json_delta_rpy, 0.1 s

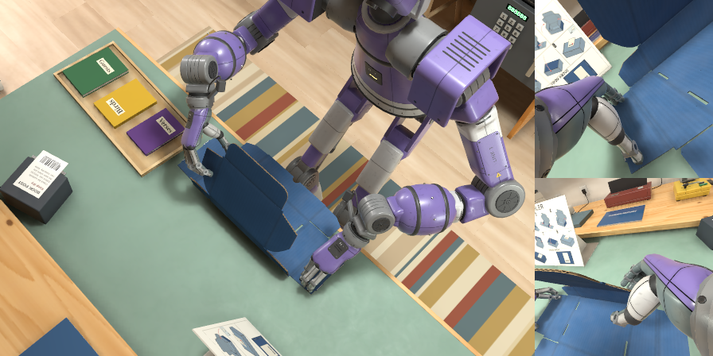R 430 -127 882, -15 70 -70, 98 -1 -22, 51, tips 15 14 124, 21 80 125, 4 80 125, -12 81 122. L 395 204 749, 3 -1 -100, -99 14 -3, 96, tips 14 12 123, 21 -99 126, 4 -100 124, -13 -103 122. Base. Camera 961 435 2167, -40 -30 -87, -70 71 7

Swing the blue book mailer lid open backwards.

{"right": {"position": {"x": -3.7, "y": -1.5, "z": -3.5}, "rotation": {"roll": 0.0, "pitch": -2.7, "yaw": 2.4}}, "left": {"grip": 0.85, "thumb": {"thumb_x": 0.0, "thumb_y": -2.7, "thumb_z": 1.0}, "index": {"index_x": 0.0, "index_y": 1.9, "index_z": 0.8}, "middle": {"middle_x": 0.9, "middle_y": 0.0, "middle_z": 0.8}}}
